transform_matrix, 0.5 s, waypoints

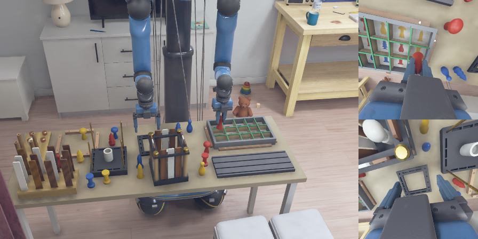R 420 -217 161, 10 0 -100, 0 -100 0, 94. L 342 157 119, 0 -1 -100, 0 -100 1, 20. Base. Camera 1804 -274 1226, -80 12 -59, 14 99 1
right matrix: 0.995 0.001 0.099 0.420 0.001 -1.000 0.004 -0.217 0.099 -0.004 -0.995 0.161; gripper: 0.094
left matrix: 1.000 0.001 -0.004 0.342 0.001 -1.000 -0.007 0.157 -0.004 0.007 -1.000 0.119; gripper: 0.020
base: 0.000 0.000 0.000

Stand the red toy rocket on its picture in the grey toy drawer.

right matrix: 0.995 0.001 0.099 0.420 0.001 -1.000 0.003 -0.217 0.099 -0.003 -0.995 0.161
left matrix: 1.000 0.001 -0.002 0.337 0.001 -1.000 0.002 0.329 -0.002 -0.002 -1.000 0.105; gripper: 0.000
